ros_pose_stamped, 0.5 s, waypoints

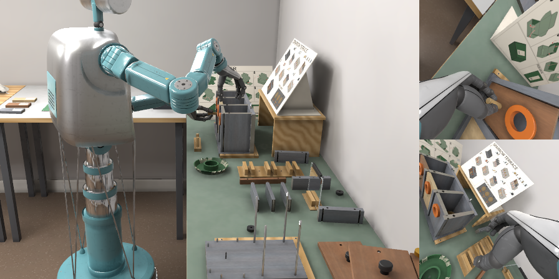R 460 -310 304, 0 0 -100, 100 0 0, 60, tips 15 9 124, 24 84 126, 7 84 125. L 600 111 95, 90 -44 -5, -15 -40 91, 4, tips 15 -37 124, 24 -56 126, 6 -55 125. Base. Camera -421 -1787 788, 44 82 -36, 88 -47 2
right_pose: {position: {x: 0.4599, y: -0.3103, z: 0.3041}, orientation: {x: 0.705, y: 0.709, z: -0.001, w: 0.002}}
right_gripper: {position: 0.0604}
right_thumb: {thumb_x: 0.0149, thumb_y: 0.0090, thumb_z: 0.1244}
right_index: {index_x: 0.0241, index_y: 0.0844, index_z: 0.1257}
right_middle: {middle_x: 0.0065, middle_y: 0.0844, middle_z: 0.1249}
left_pose: {position: {x: 0.6005, y: 0.1114, z: 0.0955}, orientation: {x: 0.683, y: 0.241, z: 0.483, w: 0.492}}
left_gripper: {position: 0.0042}
left_thumb: {thumb_x: 0.0147, thumb_y: -0.0366, thumb_z: 0.1241}
left_index: {index_x: 0.0243, index_y: -0.0563, index_z: 0.1257}
left_middle: {middle_x: 0.0061, middle_y: -0.0553, middle_z: 0.1253}
base: {forward: 0.0000, left: 0.0000, turn_left: 0.000}

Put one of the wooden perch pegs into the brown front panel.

right_pose: {position: {x: 0.4607, y: -0.3107, z: 0.3036}, orientation: {x: 0.705, y: 0.709, z: -0.002, w: 0.002}}
right_thumb: {thumb_x: 0.0148, thumb_y: 0.0093, thumb_z: 0.1242}
left_pose: {position: {x: 0.6006, y: 0.1103, z: 0.0970}, orientation: {x: 0.682, y: 0.239, z: 0.483, w: 0.494}}
left_gripper: {position: 0.0110}
left_thumb: {thumb_x: 0.0148, thumb_y: -0.0335, thumb_z: 0.1243}
left_index: {index_x: 0.0242, index_y: -0.0593, index_z: 0.1257}
left_middle: {middle_x: 0.0061, middle_y: -0.0593, middle_z: 0.1251}
base: {forward: 0.0001, left: -0.0001, turn_left: 0.000}
